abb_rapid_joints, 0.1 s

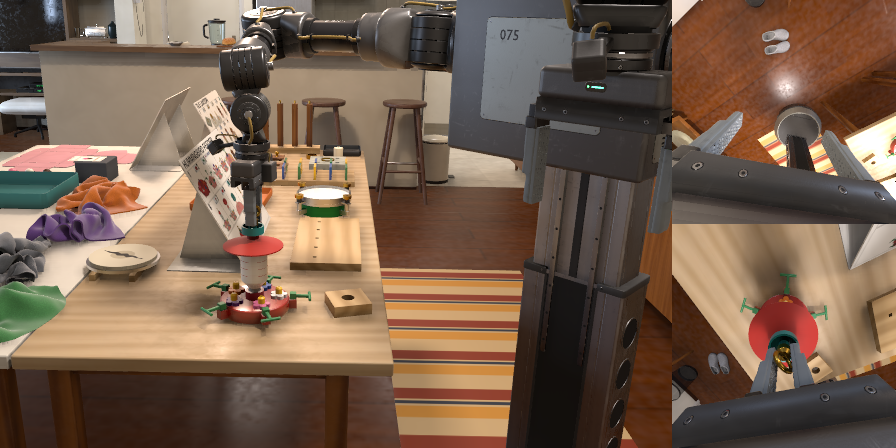R joints 95 75 -108 124 -78 -7 15, 368 -461 201, 0 0 -100, -84 -54 0, 19. L joints 125 34 -114 97 -84 27 148, 544 294 429, 0 0 -100, 0 -100 0, 110. Torso joints 853. Base. Camera 1126 558 597, -66 -69 -31, -72 69 2
T_ROB_R: MoveAbsJ [94.8,75.4,-108.4,124.2,-77.6,-6.9,15.4], vmax, fine, tool0;
T_ROB_R: g_MoveTo 18.6;
T_ROB_L: MoveAbsJ [125.1,34.2,-114.1,96.8,-83.6,27.5,148.1], vmax, fine, tool0;
T_ROB_L: g_MoveTo 110.0;
Set_torso [852.9];
Set_base [0.0,0.0,0.0];

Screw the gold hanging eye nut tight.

T_ROB_R: MoveAbsJ [94.2,75.4,-107.9,123.9,-77.6,-7.0,25.6], vmax, fine, tool0;
T_ROB_R: g_MoveTo 0.0;
T_ROB_L: MoveAbsJ [125.0,34.1,-114.1,96.7,-83.6,27.5,148.1], vmax, fine, tool0;
Set_base [0.1,0.0,0.0];
